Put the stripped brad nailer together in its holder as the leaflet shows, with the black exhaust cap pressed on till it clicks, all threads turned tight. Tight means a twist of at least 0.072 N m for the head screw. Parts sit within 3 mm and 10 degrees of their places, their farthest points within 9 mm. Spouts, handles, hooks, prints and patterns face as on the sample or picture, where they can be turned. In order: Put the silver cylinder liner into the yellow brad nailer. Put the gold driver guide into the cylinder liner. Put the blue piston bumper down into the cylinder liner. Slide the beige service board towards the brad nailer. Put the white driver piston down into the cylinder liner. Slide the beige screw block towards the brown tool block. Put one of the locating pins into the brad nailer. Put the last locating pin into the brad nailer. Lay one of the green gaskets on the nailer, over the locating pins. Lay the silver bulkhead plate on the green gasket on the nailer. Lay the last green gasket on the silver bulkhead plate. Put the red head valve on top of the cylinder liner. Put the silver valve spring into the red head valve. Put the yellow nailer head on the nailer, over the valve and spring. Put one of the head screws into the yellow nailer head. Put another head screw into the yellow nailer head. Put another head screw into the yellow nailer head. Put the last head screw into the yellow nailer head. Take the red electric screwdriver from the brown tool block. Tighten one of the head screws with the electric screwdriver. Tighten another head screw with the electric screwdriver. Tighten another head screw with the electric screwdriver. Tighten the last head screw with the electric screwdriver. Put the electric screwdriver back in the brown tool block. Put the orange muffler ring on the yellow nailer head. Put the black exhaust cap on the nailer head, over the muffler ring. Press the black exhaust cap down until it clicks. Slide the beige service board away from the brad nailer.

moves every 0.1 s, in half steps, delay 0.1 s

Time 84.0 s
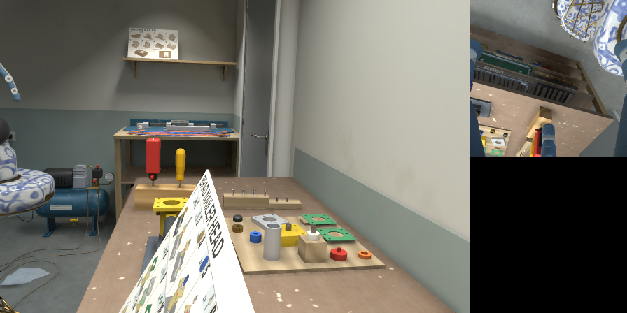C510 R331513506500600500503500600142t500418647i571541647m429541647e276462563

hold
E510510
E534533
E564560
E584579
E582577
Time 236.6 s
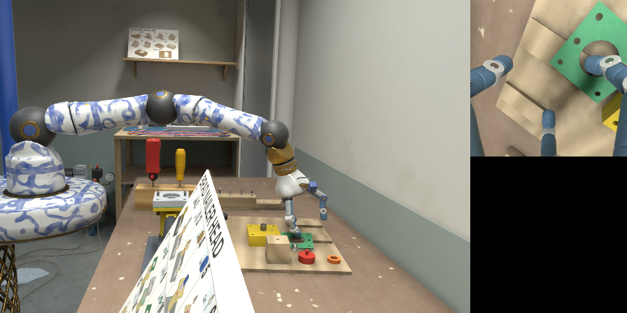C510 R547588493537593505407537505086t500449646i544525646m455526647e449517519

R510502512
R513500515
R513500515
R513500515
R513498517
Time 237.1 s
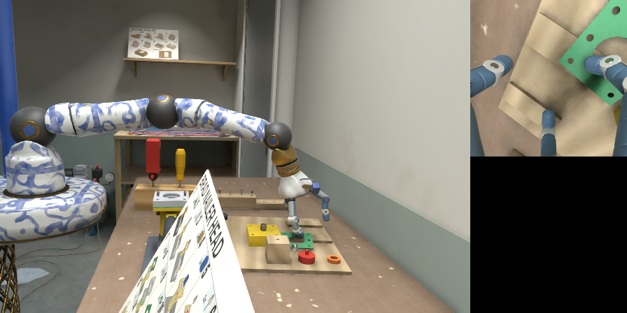C510 R550589496537593505407537505086t500449646i544525646m455526647e450520517

R515498515
R513500515
R512502512
R510500510
R506500506
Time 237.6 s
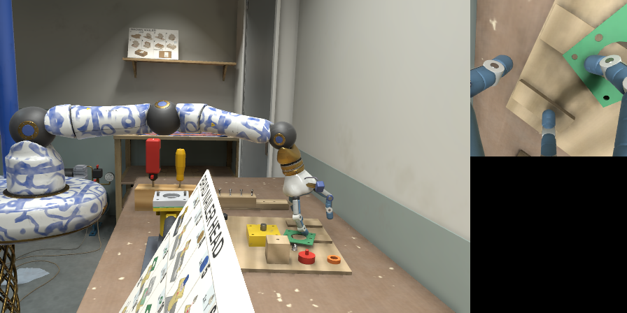C510 R553589500537593505407537505086t500449646i544525646m455526647e451524514

hold
hold
hold
R500490500
R498478496
R497470482498500502500
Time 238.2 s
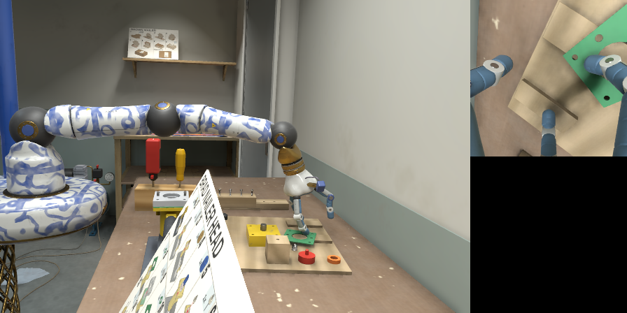C510 R554589500537593505407537505086t500449646i544525646m455526647e451524513

R493470468496500504500
R492476456494500504500
R490482452492500504500
R492488456492500504500
R493490462494500504500
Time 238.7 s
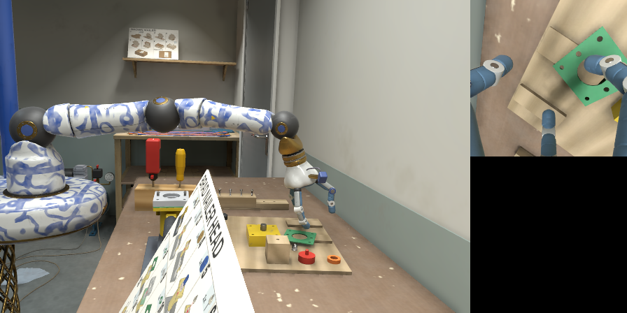C510 R552582491535594500406535503086t500449646i544525646m455526647e451521508

R497494478
hold
hold
R496506496500510498500t500497500i503502500m498501500
R492512494498520496500t500492500i508504500m493504500
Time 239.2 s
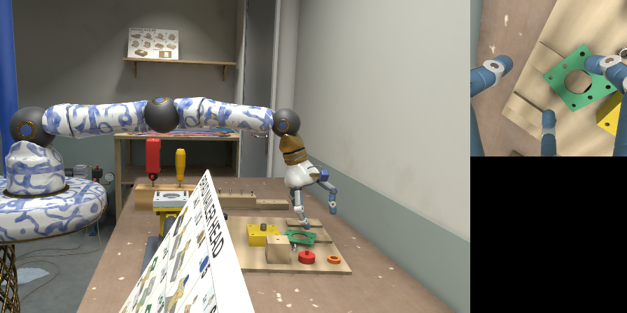C510 R551581487534594499406534503086t500449646i544525646m455526647e451521506

R490514496498526494500t500492500
R492512496498528494500i505503500
R492514494498528494500e490506546
R492514494498526494500
R494510498498516496500
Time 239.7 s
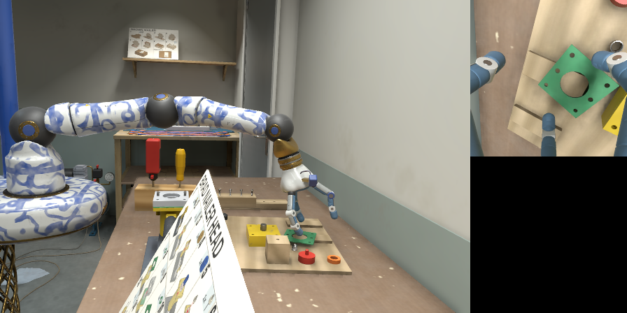C510 R549585485537593491410538522102t500441646i551529647m449530647e449520517

R496504498498506498500
hold
R500498500
R500500500
R500510500
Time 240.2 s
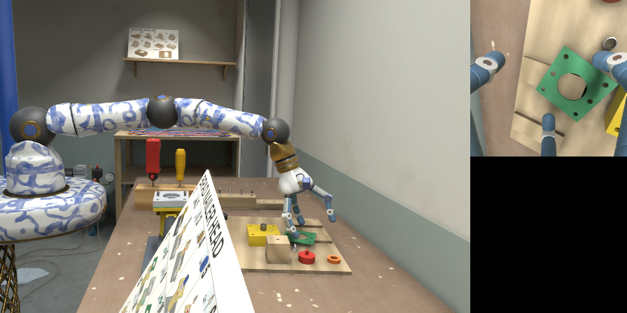C510 R549586485538592487413540528102t500441646i551530647m449530647e449520521

R500522500
R500526500
R500524500
R500514500502500500500
hold
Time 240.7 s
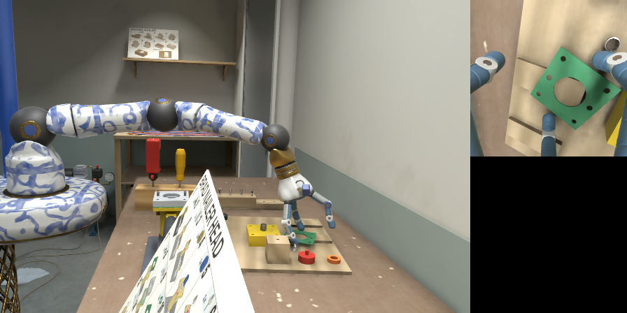C510 R549591485538592487413540528102t500441646i551530647m449530647e449523521

hold
hold
R500502502t500508500i496497500m504498500
R500504502
Ri496497500m504498500
Rt500501500i495498500m504498500
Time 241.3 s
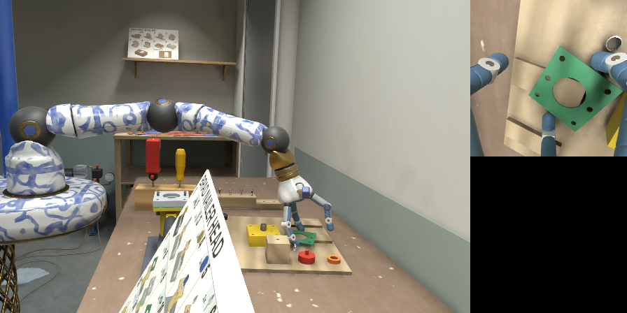C510 R549592485538592488413540529094t500447646i548527647m450528647e449523521

Rm505498500
R500502498498500500500i497499500
Rt500498500i499499500m502500500
Rt500502500i494497500m507497500
Rt500508500i488493499m513493500
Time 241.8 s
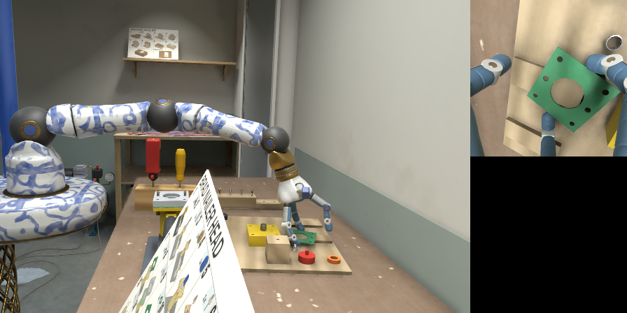C510 R549592485538592488413540528092t500447646i546526647m451527646e449523521

R500500500t500514499i481490497m520489498
R500494500t500511499i483492498m518491499
R500486500t500495500i500504500m503502500
R500476500i504507501
R500462500i504508500m500506500
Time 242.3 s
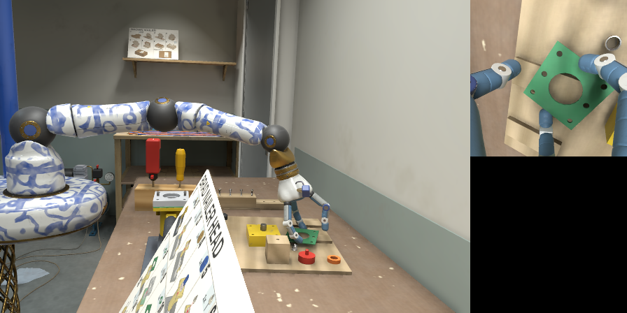C510 R549590485538592487413540528079t500455646i542522647m456522647e449522521

R500458500i502505500m500504500
R500462500m500501500
R502476500i500499500
R500492500i499498500
Rm500499500
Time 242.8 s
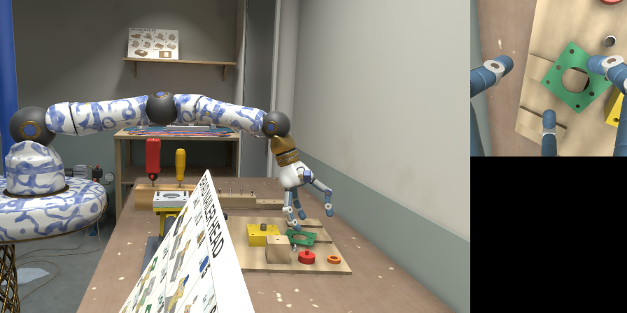C510 R549582485538592487413540528087t500449646i545527647m456526647e449518520

hold
hold
hold
hold
R498514498500502500500t500496500i503501500m497501500
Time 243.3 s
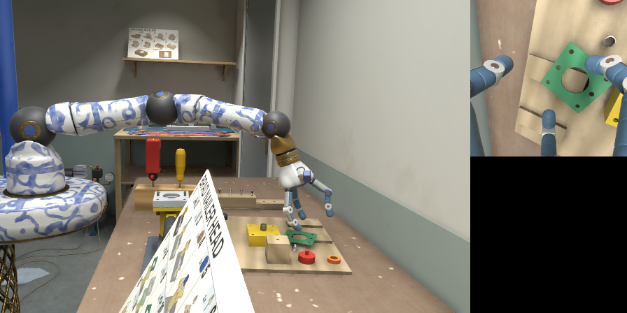C510 R549582485538592487413540528086t500449646i544526647m456526647e449518520

R498528494500504500500t500492500i506503500m493503500
R498538494500504500500i506503500
R498538496
R498530498500502500500
R500520500
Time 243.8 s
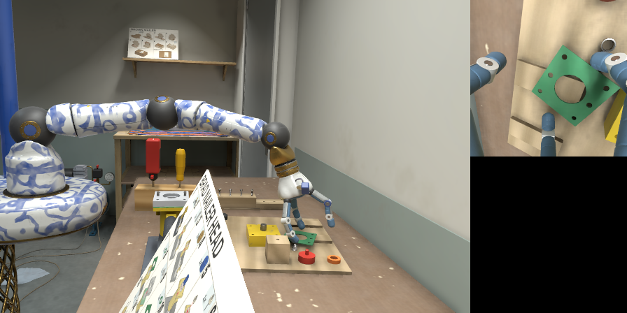C510 R548590484537592486413540530100t500442646i550529647m450529647e449521520

R500510500
hold
Rm500501500
hold
hold
R500502500m500502500
R500504500
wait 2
Rt500505500i496498500m505498500
hold
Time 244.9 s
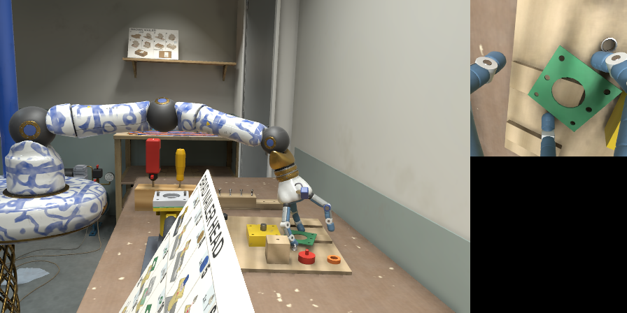C510 R548592484537592486414540531100t500442646i550529647m450528646e449522520

R500502500
Rt500502500i495498500m505498500
hold
Rt500501500
R500500498t500502500i500501500m501500500
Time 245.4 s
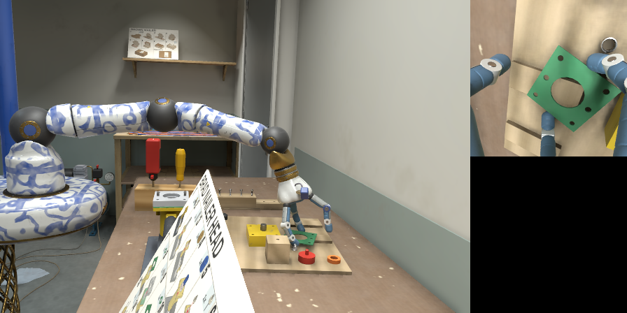C510 R548592484537592486413540531091t500447646i546526647m453526646e449522520

Rt500501500i496498500m505498500
Rt500505500i490495499m511495500
Rt500510499i483491498m517491498
Rt500511499i482490498m519491498
Rt500497500i498502500m502502500
hold
R500498500i499505501
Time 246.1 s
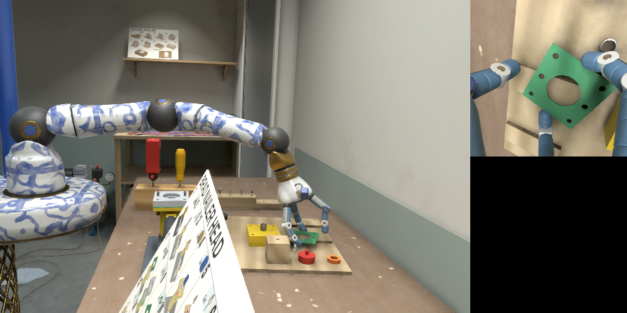C510 R548592484537592486414540531080t500457646i546521646m454521646e449522520

Ri497504500m503504500
Rm504503500
Ri495502500m504502501
Ri495500500
Rm505501501
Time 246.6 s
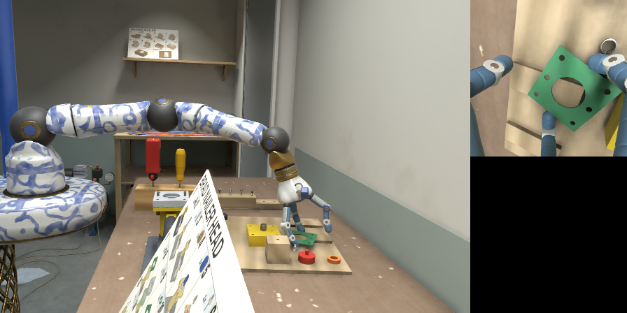C510 R548592484537592486414540531090t500449646i547528647m454527647e449522520

R500498500i494498500m505500500
R500492500m506500500
R500482500i493497500
R500470500
R500466500i493497499m506498499
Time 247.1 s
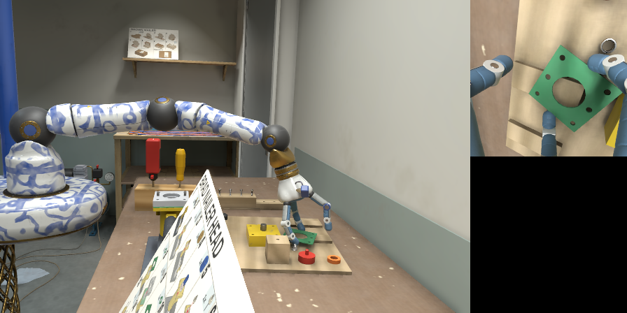C510 R548590484537592486414540531090t500449646i546528647m454527647e449521520

R500466500i492497499m507498499e496490504
R500474500e498498504
Rm508498499e500500500
Ri492498500
hold
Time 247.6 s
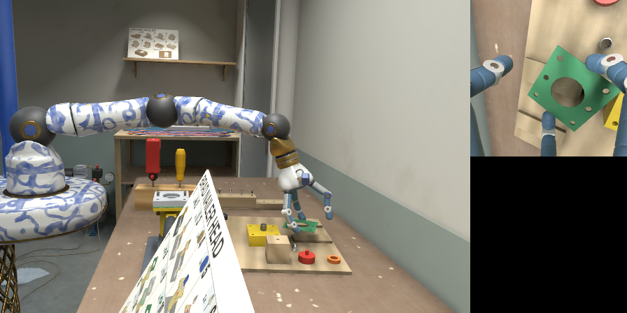C510 R548583484537592486414540531089t500449646i546525646m454527646e449519521

Ri491498500m509498500
R498494500
R490482498500496500500m509497500
R476468495500484500500i490499500m510497500
R452460488500462500500
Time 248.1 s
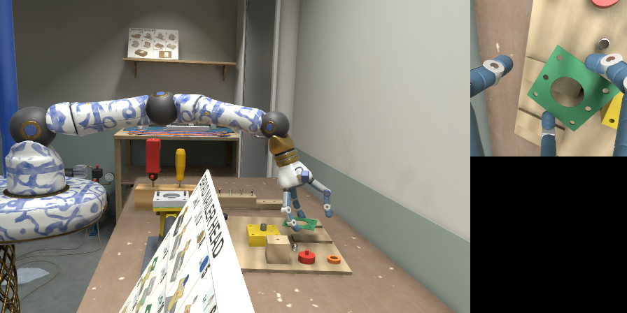C510 R547581483538592487413540529088t500449646i546525647m454526646e448518521

R435460483500442500500
R431466481500432500500i489499499m510498499e472418495
R433472483500428500500m511498499e479432477
R439476484500430502500e485446465
R441478484500430502500i488499499e490456456
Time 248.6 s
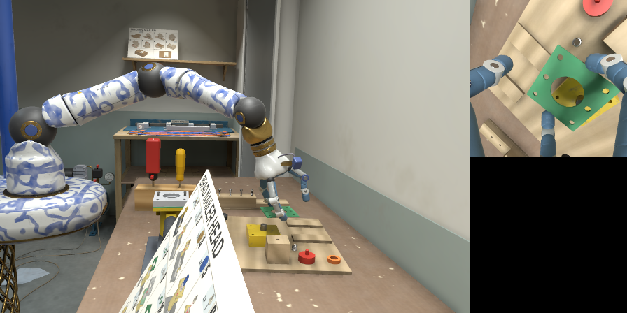C510 R531573481540591509411541480088t500449646i546526647m454525647e442499523

R445480484500430502500e494468452
R445480484500428502500m512498499e498478450
R447480486500428502500i488498499
R449482486502428502500
R451482486500428502500i487498499m513498499
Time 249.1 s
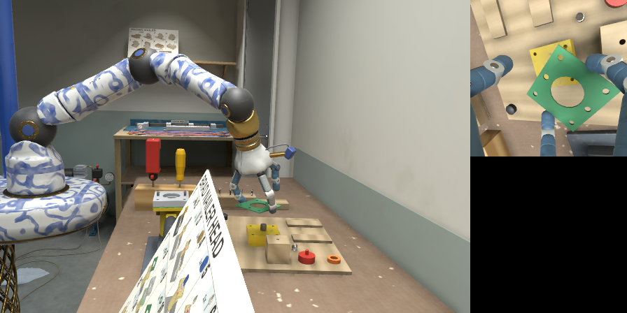C510 R515567478525591532445541427088t500449646i546526647m454525646e440489509

R453482486500430502500
R452482488500430504500
R452484488500428504500e507510470
R452484488500428502500i486498499m514498499e507510478
R452484490500430502500
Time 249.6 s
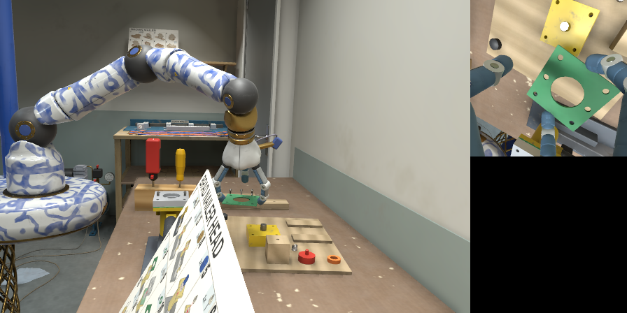C510 R503563476503592540493540409088t500449646i545526647m454525646e440489502

R452482490500430502500
R452482488500430502500
R450482490500428502500m515498499
R450482492500428502500i485497498
R448482492498430502500e491486520
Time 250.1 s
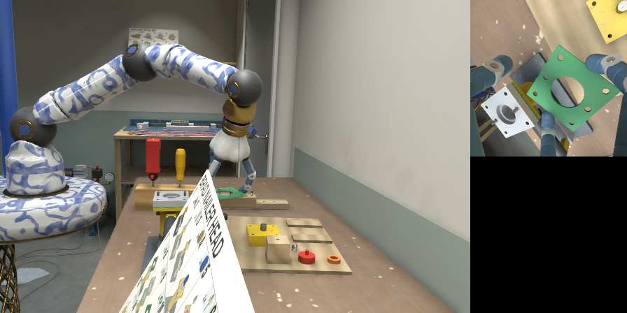C510 R490558473479592534549540422088t500449646i545526647m455525647e439488500

R446482490498430502500e487480528
R444480490498430502500i485498499m516498499
R440478490498428502500
R438480490498428502500i484498499
R434480489498430502500m517498499
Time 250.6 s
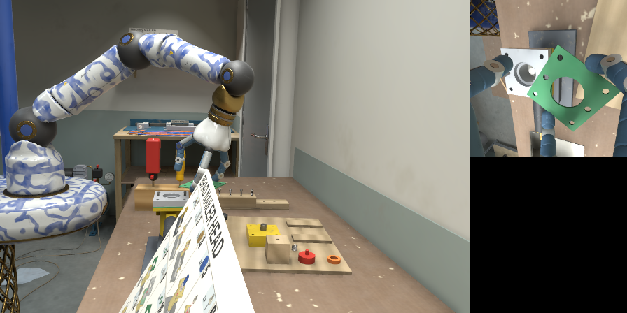C510 R475554470463592515585540466088t500449646i545526646m454526647e434481506

R426480489498430502500
R426486489498438502500
R444500490498458502500
R466512493498480502500i483497498m517498498
R486510495
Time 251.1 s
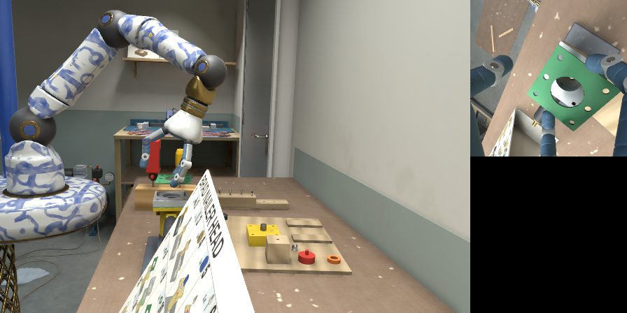C510 R458552467460592495591540511088t500449646i545526647m455526647e420467512

R496502498498498500500m518498498
hold
R500500500i482497498
hold
R502510500e508508506
R502520500500500502500
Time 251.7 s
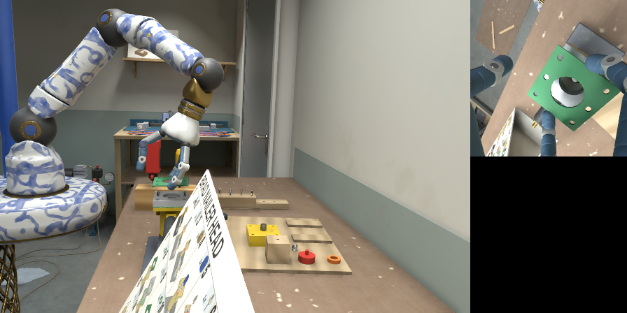C510 R457553467460592494591540512088t500449646i545526646m455526647e419466513

R502524500i481497498m519497497
R502520500
R502514498502500500500
R502508498
R500506498i480497498
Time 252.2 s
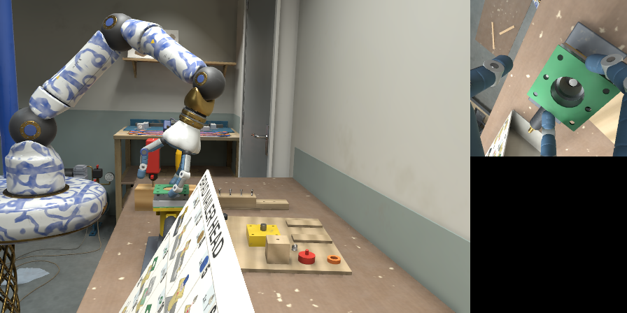C510 R458558467459591495590541512087t500449646i545526646m455526646e422469513

Rm519497498
R500504500
R500504500m520497498
hold
Ri479497498
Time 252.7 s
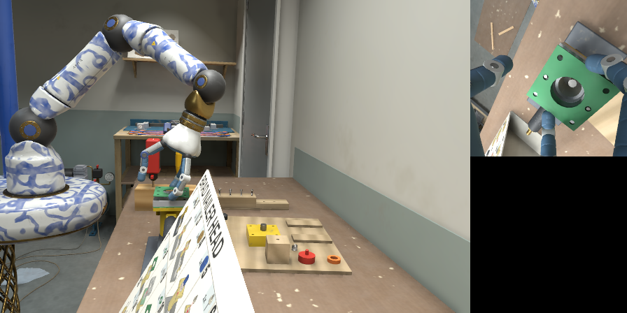C510 R458559467459591495590541512087t500449646i545526646m455526646e423469513

R500500500
hold
hold
R498504500m521497498
R498508500500498498500
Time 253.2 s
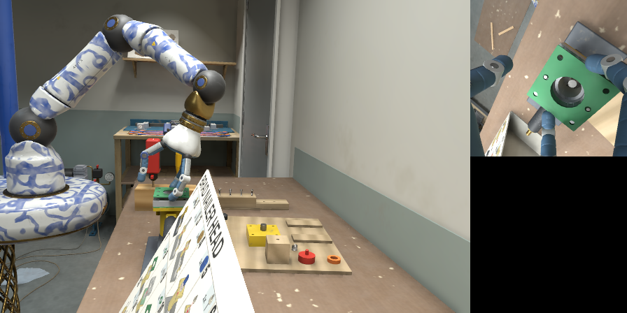C510 R458559467459591495590541512087t500449646i545526647m455526646e423469513

R498508500i478496497
R500506500
R500504500m521496497
hold
Rm522496497
